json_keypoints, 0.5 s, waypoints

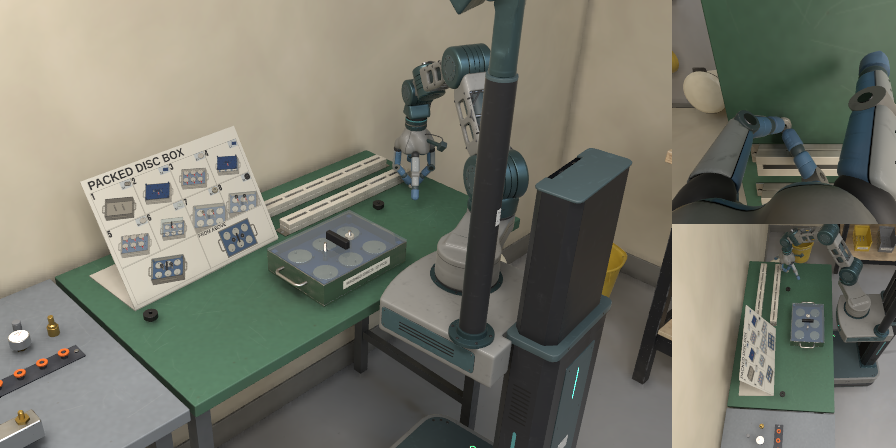R 475 -360 28, 0 0 -100, 76 65 0, 3, tips 0 -12 157, 117 0 144, 0 10 156, -116 0 145. Base. Camera -650 1221 1022, 57 -64 -51, -74 -67 0
{"arm": {"points": [475.0, -359.9, 148.5, 466.4, -367.1, 28.4, 484.0, -352.2, 28.5], "thumb": [0.0, -12.2, 156.5], "index": [117.1, 0.0, 144.1], "middle": [0.0, 9.8, 156.2], "ring": [-115.8, 0.0, 144.6]}, "base": [0.0, 0.0, 0.000]}

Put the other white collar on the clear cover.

{"arm": {"points": [469.5, -332.4, 233.0, 462.0, -338.9, 113.0, 477.8, -325.7, 113.1], "thumb": [0.0, -3.2, 151.4], "index": [104.3, 0.0, 152.3], "middle": [0.0, -5.2, 147.2], "ring": [-104.6, 0.0, 152.2]}}
